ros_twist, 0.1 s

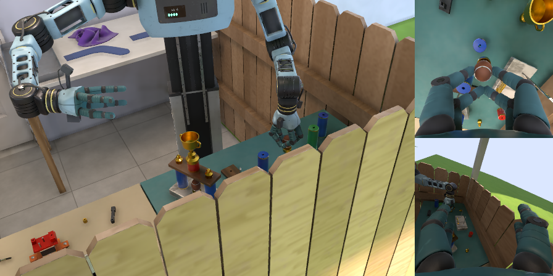R 542 -226 497, 16 98 -7, 93 -13 35, 112, tips 19 -66 131, 19 66 131, -19 66 131, -19 -66 131. L 379 264 144, 0 0 -100, 74 68 0, 24, tips 19 19 130, 19 -21 131, -19 -5 125, -19 5 125. Base. Camera 1414 -75 1035, -78 6 -62, 14 99 -8

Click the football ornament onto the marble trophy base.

right_twist: {linear: {x: 0.000, y: 0.000, z: 0.000}, angular: {x: 0.00, y: 0.00, z: 0.00}}
right_gripper: {position: 0.112}
right_thumb: {thumb_x: 0.000, thumb_y: 0.000, thumb_z: 0.000}
right_index: {index_x: 0.000, index_y: 0.000, index_z: 0.000}
right_middle: {middle_x: 0.000, middle_y: 0.000, middle_z: 0.000}
right_ring: {ring_x: 0.000, ring_y: 0.000, ring_z: 0.000}
left_twist: {linear: {x: 0.231, y: -0.031, z: 0.005}, angular: {x: -0.01, y: -0.01, z: -1.01}}
left_gripper: {position: 0.009}
left_thumb: {thumb_x: 0.000, thumb_y: 0.000, thumb_z: 0.000}
left_index: {index_x: 0.000, index_y: 0.000, index_z: 0.000}
left_middle: {middle_x: 0.000, middle_y: 0.000, middle_z: 0.000}
left_ring: {ring_x: 0.000, ring_y: 0.000, ring_z: 0.000}
cmd_vel: {linear: {x: 0.000, y: 0.000}, angular: {z: 0.00}}
